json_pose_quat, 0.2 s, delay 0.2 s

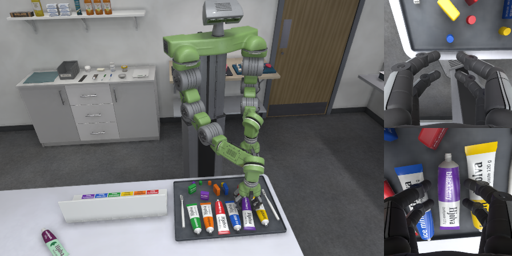R 584 -130 39, -8 3 -100, 45 90 -1, 50, tips 18 -33 146, 18 33 147, -18 33 147, -18 -33 147. L 412 -15 100, 0 0 -100, -38 -93 0, 24, tips 18 20 147, 18 -20 147, -18 -20 147, -18 20 147. Base. Camera 1247 -691 1005, -77 34 -55, 41 91 -1
{"right": {"position": [0.584, -0.130, 0.039], "rotation": [0.041, -0.229, -0.973, -0.006], "gripper": 0.050, "thumb": [0.018, -0.033, 0.146], "index": [0.018, 0.033, 0.147], "middle": [-0.018, 0.033, 0.147], "ring": [-0.018, -0.033, 0.147]}, "left": {"position": [0.412, -0.015, 0.100], "rotation": [0.001, -0.981, 0.193, -0.001], "gripper": 0.024, "thumb": [0.018, 0.020, 0.147], "index": [0.018, -0.020, 0.147], "middle": [-0.018, -0.020, 0.147], "ring": [-0.018, 0.020, 0.147]}, "base": [0.000, 0.000, 0.000]}

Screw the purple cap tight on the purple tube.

{"right": {"position": [0.584, -0.130, 0.024], "rotation": [0.040, -0.228, -0.973, -0.006], "gripper": 0.040, "thumb": [0.018, -0.025, 0.146], "index": [0.018, 0.028, 0.147], "middle": [-0.018, 0.028, 0.147], "ring": [-0.018, -0.028, 0.147]}, "left": {"gripper": 0.025}}
